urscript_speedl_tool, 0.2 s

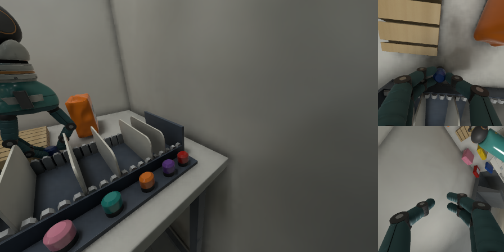R -214 -441 310, -84 50 20, 0 37 -93, 23, tips 0 -21 145, 12 19 146, -12 20 147. L -322 166 249, 0 100 0, 66 -1 75, 14, tips 0 15 145, 12 -16 146, -12 -16 146. Base. Head -45 24. Camera 203, 0 41 91, 100 0 0

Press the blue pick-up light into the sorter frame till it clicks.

speedl(in_tool([0.000, 0.000, 0.000, 0.00, 0.00, 0.00]), a=5) # right
rq_move(209) # right
set_thumb([0.000, 0.000, 0.000]) # right
set_index([0.000, 0.000, 0.000]) # right
set_middle([0.000, 0.000, 0.000]) # right
speedl(in_tool([-0.008, 0.001, -0.200, 0.00, 0.00, 0.00]), a=5) # left
rq_move(255) # left
set_thumb([0.000, -0.013, -0.015]) # left
set_index([0.000, 0.012, -0.011]) # left
set_middle([0.000, 0.016, -0.010]) # left
set_base([0.000, 0.000, 0.00])
set_head([0.00, 0.00])
